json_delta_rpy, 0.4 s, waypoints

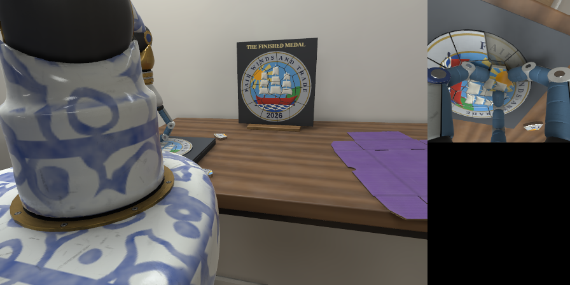R 460 177 24, 0 -1 -100, 98 -21 0, 29, tips 0 -23 132, 20 11 131, -20 11 131. Base. Camera -176 -211 246, 90 31 -30, 31 -95 -5

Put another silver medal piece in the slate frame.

{"arm": {"position": {"x": 0.2, "y": -1.7, "z": -4.4}, "rotation": {"roll": 0.0, "pitch": 0.0, "yaw": 0.1}, "grip": 0.10, "thumb": {"thumb_x": 0.0, "thumb_y": 3.0, "thumb_z": -2.0}, "index": {"index_x": -6.0, "index_y": -4.0, "index_z": -3.0}, "middle": {"middle_x": 5.0, "middle_y": -3.0, "middle_z": -3.0}}, "base": {"forward": 0.2, "left": 0.3, "turn_left": 0.0}}
